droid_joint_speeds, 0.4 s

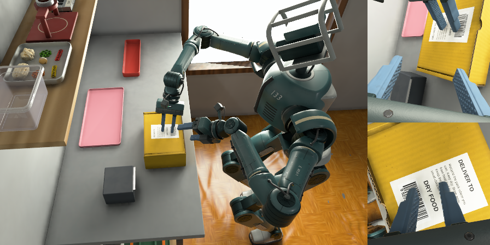R joints 95 30 -95 94 -83 59 -18, 512 -12 103, 16 44 -88, 98 -17 9, 28. L joints 102 57 -95 140 -133 57 -5, 442 95 199, 72 -44 -54, -60 1 -80, 70. Torso joints 306. Base. Camera 530 865 1117, -6 -67 -74, -100 9 0

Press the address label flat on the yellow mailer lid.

[0.18, 0.09, 0.06, 0.04, 0.17, 0.14, -0.04, 0.38, 0.00, -0.01, 0.00, 0.01, -0.01, 0.01, 0.01, 0.36, 0.000, 0.000, 0.000, 0.000]
